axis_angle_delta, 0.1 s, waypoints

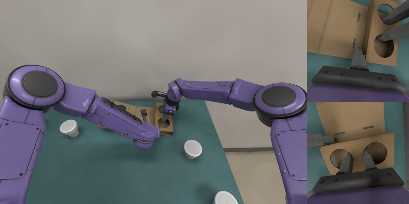R 580 -48 43, 2 24 -97, 100 -5 1, 33. L 502 16 21, 57 -10 -81, -3 -99 10, 0. Base. Camera 128 1 641, 68 1 -73, 2 -100 0

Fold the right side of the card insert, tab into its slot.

right position: 0.0 0.1 -0.2; rotation: -0.81 0.41 -0.42 1.2; gripper: 2.5
left position: 0.0 -0.1 -0.5; rotation: 0.04 0.14 -0.99 1.0
base: 0.1 0.0 0.0
